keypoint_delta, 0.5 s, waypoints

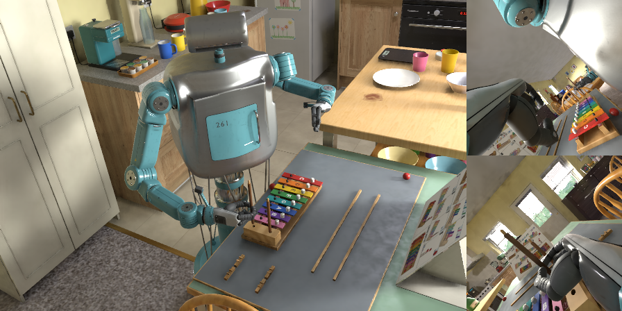R -20 960 1165, 88 0 48, 48 0 -88, 0, tips 18 35 106, 19 55 108, 7 45 63. L 232 917 1552, -24 64 -73, 20 76 61, 19, tips 16 -23 106, 17 -71 108, 7 -44 74. Base. Camera 1098, -5 54 84, 100 9 0

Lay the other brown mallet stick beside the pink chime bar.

R501511499498499504502499496t501506497i501494497m500500500 L501500500499503503497497497t500500500i500500500m500500500 B500500500
